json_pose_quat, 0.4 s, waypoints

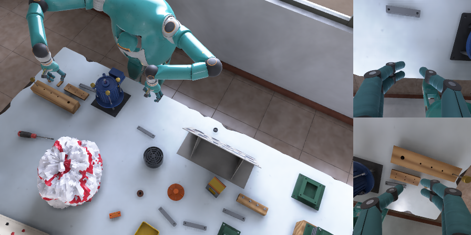R 511 -242 210, -1 0 -100, 35 -94 0, 35, tips 0 -27 145, 12 26 147, -12 26 146. L 319 264 152, 1 -1 -100, 0 -100 1, 29, tips 0 24 145, 12 -23 146, -12 -23 146. Base. Camera 1022 740 1529, -42 -19 -89, -48 88 4
{"right": {"position": [0.511, -0.242, 0.210], "rotation": [0.001, 0.984, 0.180, -0.004], "gripper": 0.035, "thumb": [0.000, -0.027, 0.145], "index": [0.012, 0.026, 0.147], "middle": [-0.012, 0.026, 0.146]}, "left": {"position": [0.319, 0.264, 0.152], "rotation": [0.006, 1.000, 0.002, 0.003], "gripper": 0.029, "thumb": [0.000, 0.024, 0.145], "index": [0.012, -0.023, 0.146], "middle": [-0.012, -0.023, 0.146]}, "base": [0.000, 0.000, 0.000]}

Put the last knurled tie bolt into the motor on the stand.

{"right": {"position": [0.547, -0.386, 0.176], "rotation": [0.005, 1.000, 0.003, -0.004], "thumb": [0.000, -0.026, 0.145], "index": [0.012, 0.025, 0.147], "middle": [-0.012, 0.025, 0.146]}, "left": {"gripper": 0.030}}
